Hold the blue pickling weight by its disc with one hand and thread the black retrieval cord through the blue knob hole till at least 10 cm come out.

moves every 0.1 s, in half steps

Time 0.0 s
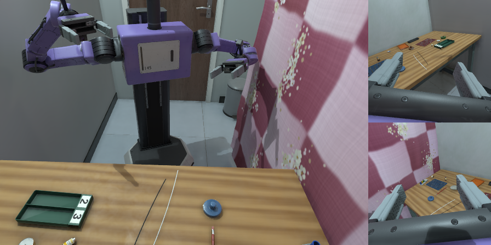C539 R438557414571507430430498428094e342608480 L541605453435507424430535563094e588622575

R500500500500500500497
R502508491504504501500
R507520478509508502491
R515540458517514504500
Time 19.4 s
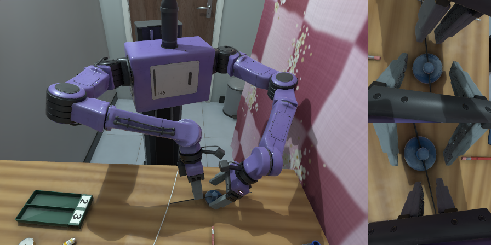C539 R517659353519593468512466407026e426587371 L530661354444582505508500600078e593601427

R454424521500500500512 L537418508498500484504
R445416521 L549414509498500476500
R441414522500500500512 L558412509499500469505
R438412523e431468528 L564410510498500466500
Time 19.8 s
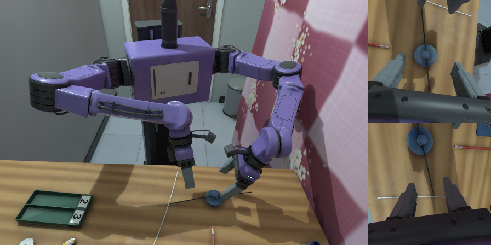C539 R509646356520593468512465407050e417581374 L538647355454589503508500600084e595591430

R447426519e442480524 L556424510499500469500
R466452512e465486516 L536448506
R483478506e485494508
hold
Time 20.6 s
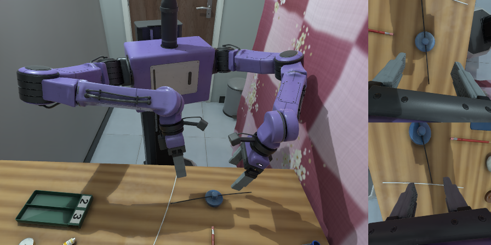C539 R503639358519593468512466407050e409578377 L544639356464593503508500600084e595583432

hold
hold
hold
hold
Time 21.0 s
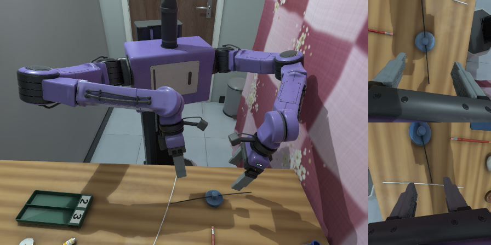C539 R503639358519593468512466407050e409578377 L544639356464593503508500600084e595583432

hold
hold
hold
hold
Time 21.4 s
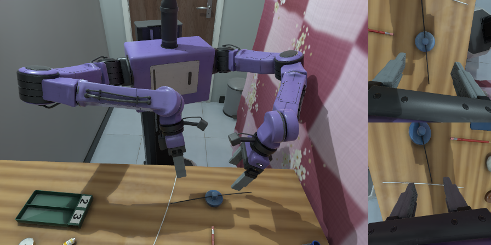C539 R503639358519593468512466407050e409578377 L544639356464593503508500600084e595583432

done
